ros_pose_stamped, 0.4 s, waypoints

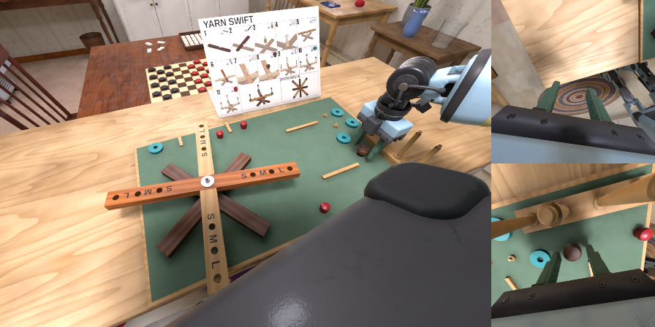R 362 -537 843, 0 -1 -100, -99 14 0, 48. L 415 354 1025, 0 0 -100, -63 -77 0, 50. Base. Head -30 51. Camera 192 -38 1268, 54 -32 -78, -51 -86 0
right_pose: {position: {x: 0.3621, y: -0.5373, z: 0.8432}, orientation: {x: 0.654, y: -0.756, z: 0.001, w: 0.003}}
right_gripper: {position: 0.0483}
left_pose: {position: {x: 0.4154, y: 0.3541, z: 1.0254}, orientation: {x: -0.942, y: 0.336, z: 0.000, w: 0.000}}
left_gripper: {position: 0.0504}
base: {forward: 0.0000, left: 0.0000, turn_left: 0.000}
head: {pan: -0.530, tilt: 0.896}

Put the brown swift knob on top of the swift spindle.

right_pose: {position: {x: 0.3629, y: -0.5375, z: 0.8331}, orientation: {x: 0.652, y: -0.758, z: 0.002, w: -0.001}}
left_pose: {position: {x: 0.4152, y: 0.3543, z: 1.0256}, orientation: {x: -0.942, y: 0.337, z: 0.002, w: -0.001}}
base: {forward: 0.0000, left: 0.0002, turn_left: 0.000}
